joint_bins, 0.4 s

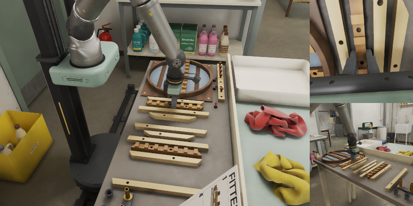R joints 35 43 21 118 -34 26 13, 465 -128 21, 0 0 -100, 0 -100 0, 19. Torso joints 550. Base. Camera 545 -972 703, -15 77 -62, 98 17 -2

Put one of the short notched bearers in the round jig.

134 116 138 130 136 139 121 1 128 128 128 128
